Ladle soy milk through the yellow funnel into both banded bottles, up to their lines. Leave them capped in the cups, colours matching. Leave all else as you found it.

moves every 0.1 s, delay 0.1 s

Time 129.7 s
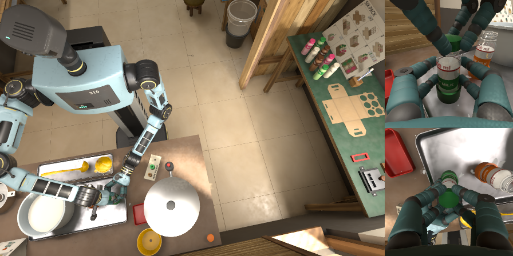C569 R397766259500600500401500513007t519489630i519512630m481514630r481486630e332679284 L398780261456512411410500544032t519524630i519475631m481475631r481524630e459743369

R500500502500571500500
R500500502500571500500
R501500502500571500500
R501500501500571500500
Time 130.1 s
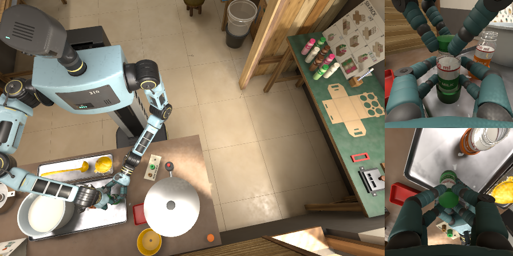C569 R397766260500600500442500582007t519489630i519512630m481514630r481486630e332678284 L398780261456512411410500544032t519524630i519475631m481475631r481524630e459743369

R500500501500571500500
R500500501500571500500e501498500
R500500502500572500500
R500500502500572500500
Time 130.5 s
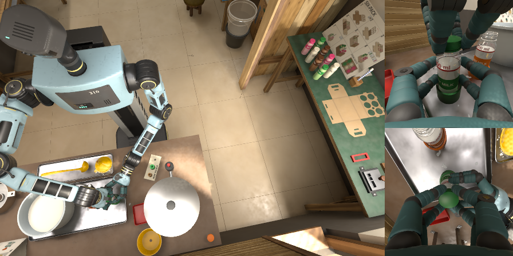C569 R397766259500600500521500598007t519489630i519512630m481514630r481486630e332679284 L398780261456512411410500544032t519524630i519475631m481475631r481524630e459743369

R501500501500571500500
R500500501500570500500
R500500501500565500500
R500500501500557500500
